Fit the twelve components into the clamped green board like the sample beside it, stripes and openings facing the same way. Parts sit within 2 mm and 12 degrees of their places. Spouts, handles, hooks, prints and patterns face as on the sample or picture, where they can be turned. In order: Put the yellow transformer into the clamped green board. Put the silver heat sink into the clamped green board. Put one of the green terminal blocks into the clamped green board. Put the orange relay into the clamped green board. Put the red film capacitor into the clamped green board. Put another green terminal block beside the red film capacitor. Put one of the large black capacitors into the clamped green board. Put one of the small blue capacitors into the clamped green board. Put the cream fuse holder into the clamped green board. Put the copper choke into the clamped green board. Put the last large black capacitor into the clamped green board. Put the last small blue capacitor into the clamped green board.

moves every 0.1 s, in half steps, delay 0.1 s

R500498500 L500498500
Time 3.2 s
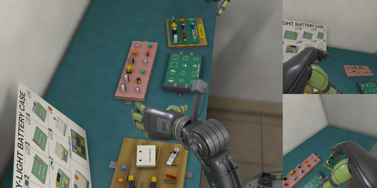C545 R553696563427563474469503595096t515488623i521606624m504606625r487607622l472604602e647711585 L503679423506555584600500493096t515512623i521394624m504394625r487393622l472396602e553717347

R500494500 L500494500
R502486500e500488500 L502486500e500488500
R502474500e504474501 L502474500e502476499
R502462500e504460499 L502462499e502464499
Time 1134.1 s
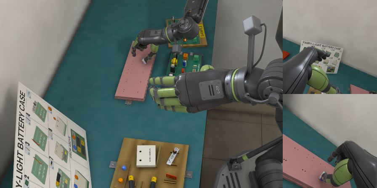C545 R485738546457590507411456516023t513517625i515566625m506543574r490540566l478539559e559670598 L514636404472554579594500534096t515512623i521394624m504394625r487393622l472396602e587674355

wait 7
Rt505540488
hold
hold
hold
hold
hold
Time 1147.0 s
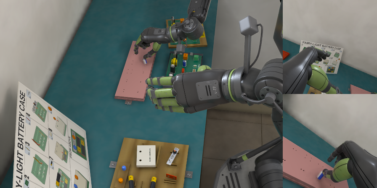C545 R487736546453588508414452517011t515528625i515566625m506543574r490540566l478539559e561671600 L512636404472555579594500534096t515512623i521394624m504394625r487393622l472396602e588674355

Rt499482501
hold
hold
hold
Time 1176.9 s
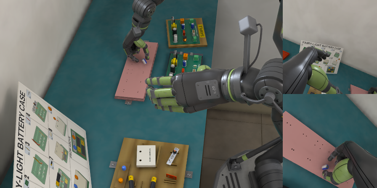C545 R486741546538592492409539517016t515525624i515569625m506544574r490540566l479539560e549660589 L512636404472555579594500534096t515512623i521394624m504394625r487393622l472396602e588673355

R504498501
hold
hold
hold
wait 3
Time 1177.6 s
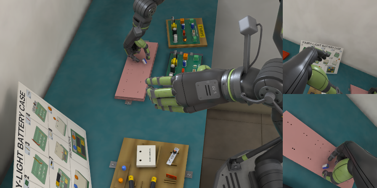C545 R487741546538592492409539517017t515525625i515569625m506544574r490540566l479539560e549660589 L512636404472555579594500534096t515512623i521394624m504394625r487393622l472396602e588673355

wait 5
R504500501501500504500t500506500i500490500
R506502500500500506500
R506502500500500506500t500506500i500495500
Rt500505500i500496500
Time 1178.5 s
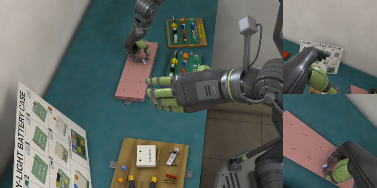C545 R487742546536593492409537517012t515527625i515565626m506543574r490540566l479539560e550660590 L512636404472555579594500534096t515512623i521394624m504394625r487393622l472396602e588673355

R502500500t500503500i500499500
Rt500507498i501492498m500500499r500500499l500500499
Rt502516494i503484494m501500497r500500497l501500497
Ri503484494
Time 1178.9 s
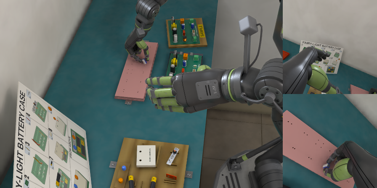C545 R487742546535593492408535517003t515533625i516559625m506544574r490540566l478539560e550660590 L512636404472555579594500534096t515512623i521394624m504394625r487393622l472396602e588673355

Rt501511496i502489496m500500497r500500497l501501497
Rt501513496i502488496m500500497r500500497l501501497
Rt502514495i502487495m500500497
Rt502515495m500500497r500500497l500500498
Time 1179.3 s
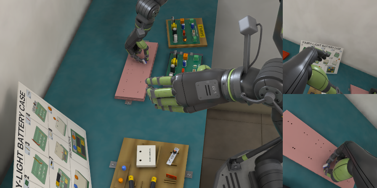C545 R487742546535593492408536517001t515534624i517557625m506544570r490540562l479540556e550660590 L512636404472555579594500534096t515512623i521394624m504394625r487393622l472396602e588673355

Rt502514495m500500497r500501497l500500498
Rt501513496i501488496m500500497l500500498
hold
Rt502512496i502489496m500500497r500501498l500501498
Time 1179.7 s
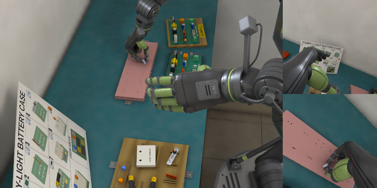C545 R487742546535593492408535517001t515534624i517556625m506544567r490541559l479540553e550660590 L512636404472555579594500534096t515512623i521394624m504394625r487393622l472396602e588673355

Rt502511497i502490496
R500498502t501509498i501492497m500501498
R498498501t501508498i501493498m500501498r499501499l500501499
R498500501m500501499
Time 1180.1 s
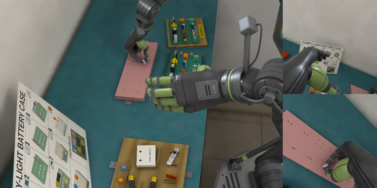C545 R487742546535593492408535517002t515533624i516556625m507544564r490542557l478541551e550660590 L512636404472555579594500534096t515512623i521394624m504394625r487393622l472396602e588673355

R498500501i501495498
Rt501508498
Rt501507498i500498499l500500501
Rt501508498i500497499m500500501
Rt502511497i501495499
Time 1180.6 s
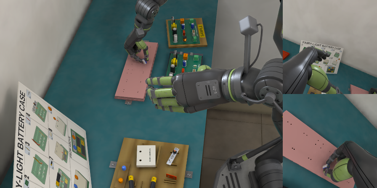C545 R487742546535593492408536517004t515531625i516556625m507545563r489543556l478542551e549660590 L512636404472555579594500534096t515512623i521394624m504394625r487393622l472396602e588673355

Rt502513496i501494498l501500500
R497500503
R495500503t502510497i501496498m500500499
R495500503i500497499
R495500503t502512497i500497499
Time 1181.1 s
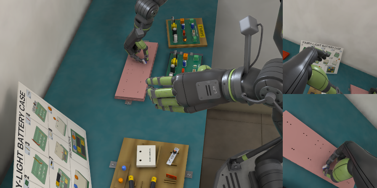C545 R487743546535593492408536517004t515530625i517554624m507545563r489543556l478542551e549660589 L512636404472555579594500534096t515512623i521394624m504394625r487393622l472396602e588673355

Rt502517495i500495498
Rt502516496i501494498
Ri501495498
Rt502515496
R495500503i500497499
R493500504t502514496
Ri500498499
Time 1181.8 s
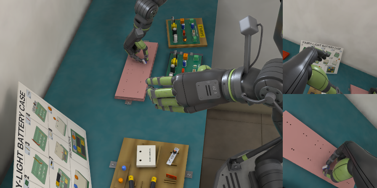C545 R486743546535593492408536517005t515530625i517553624m507545563r489543556l478542551e549660589 L512636404472555579594500534096t515512623i521394624m504394625r487393622l472396602e588673355

R492500506t502514496
hold
R493500504
Rt502519495i500497499
Rt501520494i502492497
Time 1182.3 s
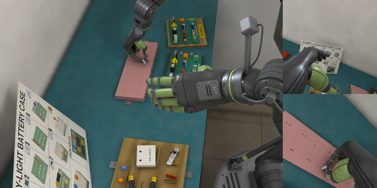C545 R486743546535593492408536517006t516528625i517552623m507545563r489543556l478542551e549661589 L512636404472555579594500534096t515512623i521394624m504394625r487393622l472396602e588673355

hold
R493502504i501493497
R491502504499500498500i500495498
R488502505499500496500t501520494
R488504507499500496500t502520495i501497499
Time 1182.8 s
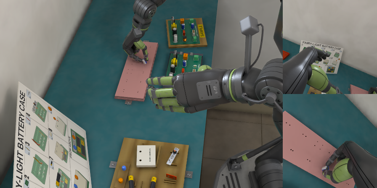C545 R486743546537593492409538517006t515527625i517550623m507545563r489543556l478542551e548661588 L513636404472555579594500534096t515512623i521394624m504394625r487393622l472396602e588673355

R488504505
R490502506500500500500
Ri499500500
Rt502521495i499501501
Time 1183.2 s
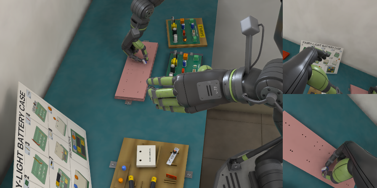C545 R485743546539592491410540516007t515524626i518548622m507545563r489543556l478542551e548661587 L513636404472555579594500534096t515512623i521394624m504394625r487393622l472396602e588673355

Rt501520495i500499500
R490502506t501519496i500500499
R488502505t500512499i499510503m499499512r501498510l501497508
R486502507t500514498i498511503
R488504505500500500500t500518497
Rt501523496m500500502r500500502
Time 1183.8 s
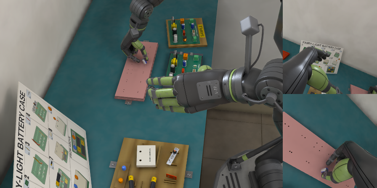C545 R484743546539592491410540516015t514520627i516556625m506543571r490541564l479539557e547662587 L513636404472555579594500534096t515512623i521394624m504394625r487393622l472396602e588673355

Rt501527495m500500501l500500501
R500500502500500500500t502530494
Rt502532492
Rt503532491
